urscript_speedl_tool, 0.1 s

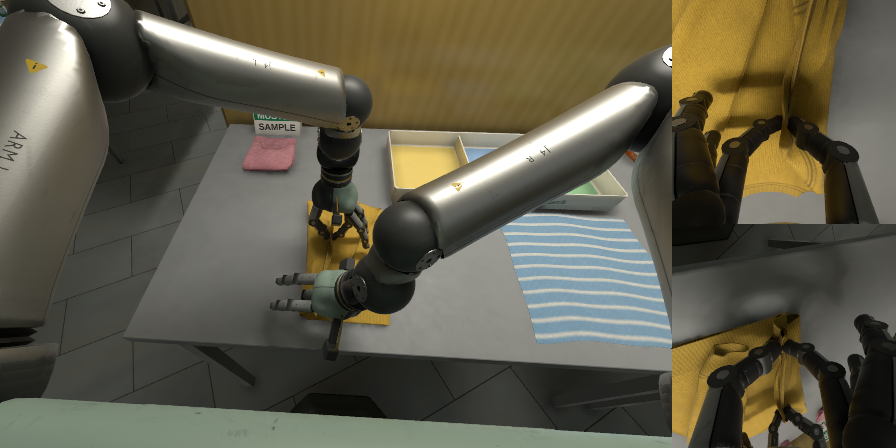R -37 522 214, -41 88 25, -90 -43 5, 0, tips 0 -12 145, 23 77 145, 0 5 148, -23 78 145. L -10 516 373, -7 98 -16, -100 -6 5, 0, tips 0 12 146, 23 -78 145, 0 -6 148, -23 -77 145. Base. Head 3 52. Camera 559, 0 79 61, 100 0 0

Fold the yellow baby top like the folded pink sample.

speedl(in_tool([-0.005, -0.014, 0.002, -0.09, -0.06, 0.00]), a=5) # right
rq_move(254) # right
set_thumb([0.000, 0.000, 0.000]) # right
set_index([0.000, 0.000, 0.000]) # right
set_middle([0.000, 0.000, 0.000]) # right
set_ring([0.000, 0.000, 0.000]) # right
speedl(in_tool([0.004, -0.007, 0.016, 0.12, 0.00, 0.02]), a=5) # left
rq_move(255) # left
set_thumb([0.000, 0.000, 0.000]) # left
set_index([0.000, 0.000, 0.000]) # left
set_middle([0.000, 0.000, 0.000]) # left
set_ring([0.000, 0.000, 0.000]) # left
set_base([0.000, 0.000, 0.00])
set_head([0.00, 0.00])
